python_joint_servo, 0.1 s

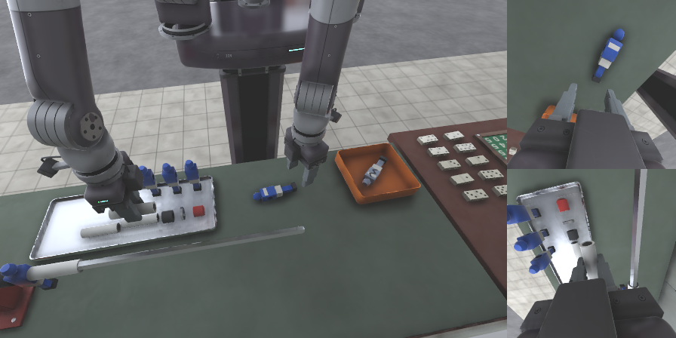R joints 20 30 44 76 0 30 -110, 446 -332 952, 1 -1 -100, 100 0 1, 23. L joints -26 37 37 95 -2 10 -43, 370 42 894, 1 1 -100, -94 -34 -1, 54. Torso joints 817. Base. Camera 733 -126 1390, -62 9 -78, 16 99 -2
right.servo_j([0.353, 0.518, 0.762, 1.328, -0.005, 0.522, -1.923])
right.gripper.move(0.023)
left.servo_j([-0.446, 0.647, 0.650, 1.663, -0.038, 0.178, -0.744])
left.gripper.move(0.054)
torso.move(0.817)
base.move(0.000, 0.000, 0.000)

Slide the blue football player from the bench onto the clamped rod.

right.servo_j([0.353, 0.518, 0.762, 1.328, -0.004, 0.522, -1.925])
right.gripper.move(0.017)
left.servo_j([-0.585, 0.702, 0.605, 1.581, 0.004, 0.248, -0.742])
